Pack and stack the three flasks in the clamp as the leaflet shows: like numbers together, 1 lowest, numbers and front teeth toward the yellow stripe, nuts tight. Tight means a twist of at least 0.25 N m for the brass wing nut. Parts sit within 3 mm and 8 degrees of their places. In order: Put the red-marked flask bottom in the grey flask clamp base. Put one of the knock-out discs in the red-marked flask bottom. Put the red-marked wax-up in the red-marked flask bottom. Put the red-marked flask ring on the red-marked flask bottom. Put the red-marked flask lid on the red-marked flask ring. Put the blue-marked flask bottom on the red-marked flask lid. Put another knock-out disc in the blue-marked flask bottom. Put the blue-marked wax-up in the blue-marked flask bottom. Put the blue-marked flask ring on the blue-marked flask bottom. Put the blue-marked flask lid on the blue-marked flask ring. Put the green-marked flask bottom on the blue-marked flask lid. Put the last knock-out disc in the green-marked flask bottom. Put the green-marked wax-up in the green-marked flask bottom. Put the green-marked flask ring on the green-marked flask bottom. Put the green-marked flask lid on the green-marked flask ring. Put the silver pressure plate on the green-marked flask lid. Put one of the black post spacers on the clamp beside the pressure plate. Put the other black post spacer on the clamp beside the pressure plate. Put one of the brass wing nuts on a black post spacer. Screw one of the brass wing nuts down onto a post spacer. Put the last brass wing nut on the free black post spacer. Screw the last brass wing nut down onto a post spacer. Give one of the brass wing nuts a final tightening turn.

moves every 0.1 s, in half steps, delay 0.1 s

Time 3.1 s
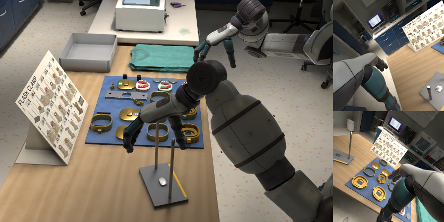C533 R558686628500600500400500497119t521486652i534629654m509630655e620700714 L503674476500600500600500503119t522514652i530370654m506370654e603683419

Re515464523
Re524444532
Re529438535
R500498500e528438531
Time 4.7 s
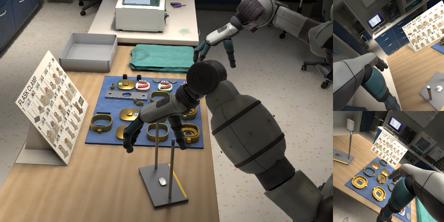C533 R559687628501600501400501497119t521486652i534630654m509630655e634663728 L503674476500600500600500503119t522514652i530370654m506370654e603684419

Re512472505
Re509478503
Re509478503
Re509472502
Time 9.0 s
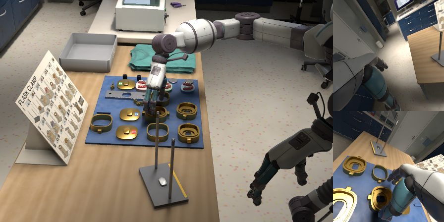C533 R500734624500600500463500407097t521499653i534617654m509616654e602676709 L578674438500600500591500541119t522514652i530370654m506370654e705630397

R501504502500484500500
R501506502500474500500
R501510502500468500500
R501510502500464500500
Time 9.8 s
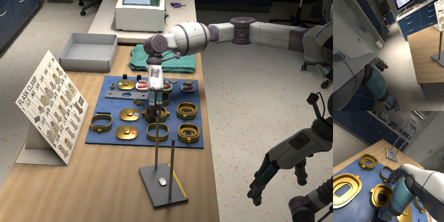C533 R501737625500600500500500400097t521499653i534617654m509616654e595680702 L578674438500600500591500541119t522514652i530370654m506370654e705630397

R500546500e496514493
R500538500
R500526500
hold
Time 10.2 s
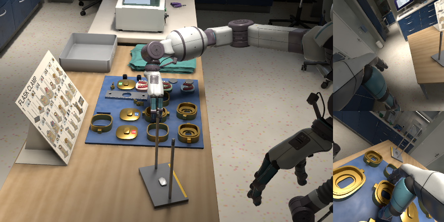C533 R501745625500600500503500400097t521499653i534617654m509616654e594682702 L578674438500600500591500541119t522514652i530370654m506370654e705630397

hold
hold
Rt500504500i500497500m500498500
Rt500507500i500493500m500494500
Ri500490500m500491500
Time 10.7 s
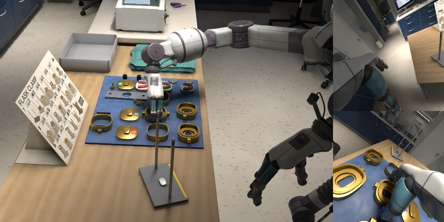C533 R501746625500600500503500400091t521502653i534614654m509614654e594683701 L578674438500600500591500541119t522514652i530370654m506370654e705630397

Rt500506500i500494500m500495500
Rt500506500i500499500m500499500
Rt500511501i500495501m500497500
Rt501524499i499488500m500489499
Rt502535497i499481500m500483498
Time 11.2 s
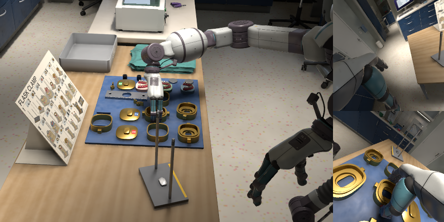C533 R501746626500600500503500400082t521508653i534610655m509610655e594683701 L578674438500600500591500541119t522514652i530370654m506370654e705630397

hold
Ri499481499m500483497
Rt502532497i499483499m500485498
Rt502530497i499484499
Rt502529497i499485499m499487498
R500496500t502528497i499486499
R502480499t501527498i499486500m499488499
R504458493500502500500t501525498i499487500
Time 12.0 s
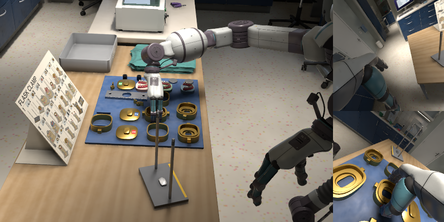C533 R501746625500600500503500400080t522508653i534608654m509608654e594683702 L578674438500600500591500541119t522514652i530370654m506370654e705630397

R509434474500510500500t501524499m500489499
R519424453500518500500i499487500e506468513
R531436428500526500500e508470514
R536454410500532500500t501525498e508478512
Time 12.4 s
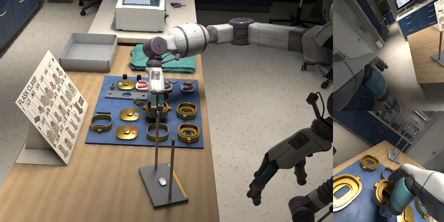C533 R503734619500600500494500400080t521508653i534608655m509609655e596677704 L578674438500600500591500541119t522514652i530370654m506370654e705630397

R539472401498536499500t502527498i499486500m500488498e504486507
R539478401498538501500e499486502
R539482399498538501500e493486496
R538490397498538501500e483490486
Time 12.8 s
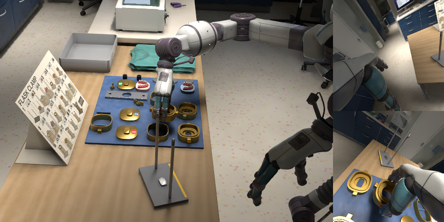C533 R511729599500600501469501405080t522508653i534608655m509608655e595674704 L578674438500600500591500541119t522514652i530370654m506370654e705631396

R535492395498538501500
R537498393498538501500
R535500394499538502500
R534500392499536502500
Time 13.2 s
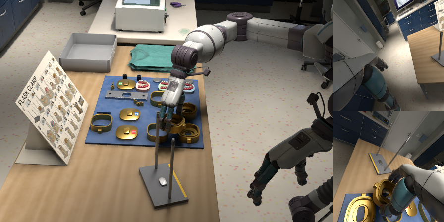C533 R518728581501600500447501415080t522508653i534608655m509608655e590674700 L578674438500600500591500541119t522514652i530370654m506370654e705630396

R532502392500536500500e446514437
R530504391500536500500e439514422
R525506394501534502500e439516416
R518506399501530502500e442518411
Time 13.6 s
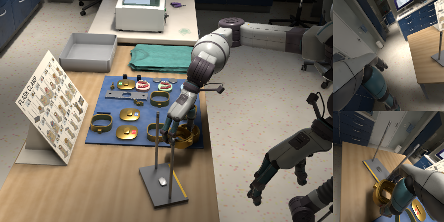C533 R525729556501600500425500434080t522508653i534608655m509608655e576677682 L578674438500600500591500541119t522514652i530370654m506370654e705630396

R507508406501528502500e447520407
R494508412500526500500e453518406
R479508416500524500500e457514404
R462508424501524502500e461512405
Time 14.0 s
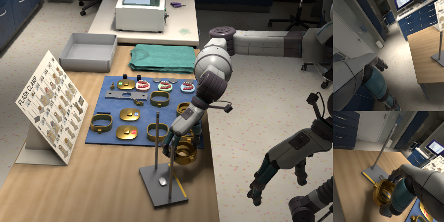C533 R526731540500600500415500448080t522508653i534608655m509608655e569680668 L578674438500600500591500541119t522514652i530370654m506370654e705630396

R449506434501522502500e468508414
R442508446501520502500e475506424
R442518459501516502500e482508439
R452528473501514502500e490514453
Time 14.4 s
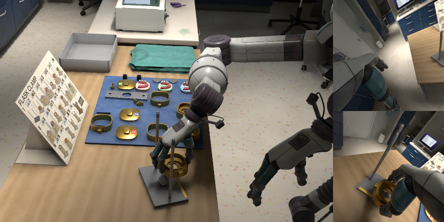C533 R517733526500600500407501462080t522508653i534608655m509608655e562682650 L578674438500600500591500541119t522514652i530370654m506370654e705630396

R469532486e496518474
R486526494e501514489
R496516501e502510499
R500500500498500501500e501502502
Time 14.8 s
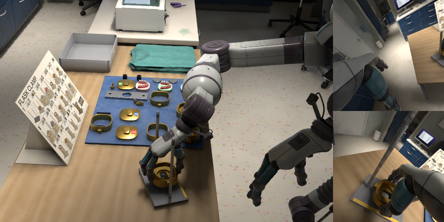C533 R510740521500600501405501468080t522508653i534608655m509608655e561686643 L578674438500600500591500541119t522514652i530370654m506370654e705630396

Re501500502
hold
hold
hold
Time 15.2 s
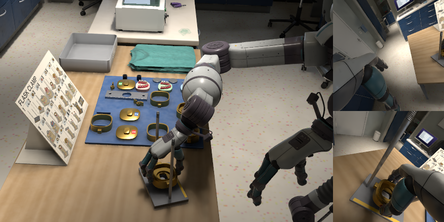C533 R510740521500600500405500468080t522508653i534608655m509608655e561686643 L578674438500600500591500541119t522514652i530370654m506370654e705630397

R501498502
hold
hold
hold
